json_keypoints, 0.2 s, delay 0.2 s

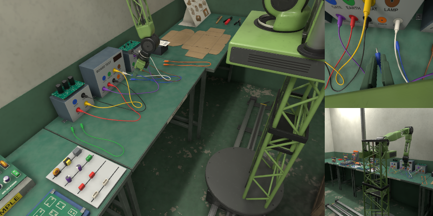R 759 26 79, 46 19 -87, 38 -93 0, 12. Base. Camera 35 919 790, 39 -65 -65, -88 -48 -5
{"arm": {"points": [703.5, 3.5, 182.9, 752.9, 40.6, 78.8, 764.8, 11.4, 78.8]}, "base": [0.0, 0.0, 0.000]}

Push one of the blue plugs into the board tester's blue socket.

{"arm": {"points": [724.0, 75.5, 220.8, 780.2, 97.2, 116.6, 784.4, 77.3, 116.7]}, "base": [0.0, -0.1, 0.000]}
